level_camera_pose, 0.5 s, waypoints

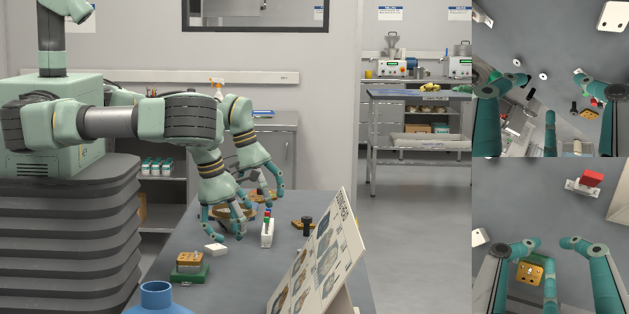R -9 480 1598, 27 96 10, -31 19 -93, 34, tips 0 -25 146, 21 12 146, -22 12 146. L 77 450 1797, 32 94 -6, -87 32 37, 80, tips 0 49 146, 41 -24 146, -42 -24 146. Base. Camera 600, 0 19 98, 100 0 0
R498620649527596510469519407034t500500500i500500500m500500500 L519613699532594494413532537080t500500500i500500500m500500500 B500500500

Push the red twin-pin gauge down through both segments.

R510619645530595508538496408038t500498501i502501501m498501501 L519613699532594495413532537080
